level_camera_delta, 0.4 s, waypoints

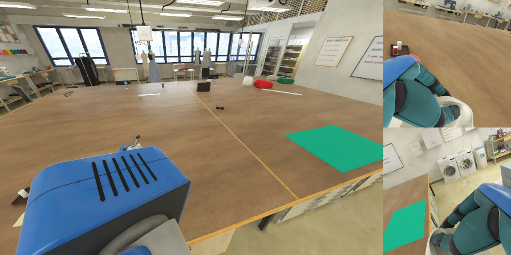R 595 152 99, 20 48 85, 97 0 -23, 0, tips 17 40 124, 17 55 125, 6 45 63. L -462 632 723, -14 57 81, 98 -2 18, 0, tips 17 -42 122, 17 -57 124, 6 -45 62. Base. Head 55 32. Camera 1724, 0 53 85, 100 0 0

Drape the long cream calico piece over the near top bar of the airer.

R501486500500500500500t500512495i502485494m500500500 L501486500500500500500t500492497i502511496m500499500 B500500500
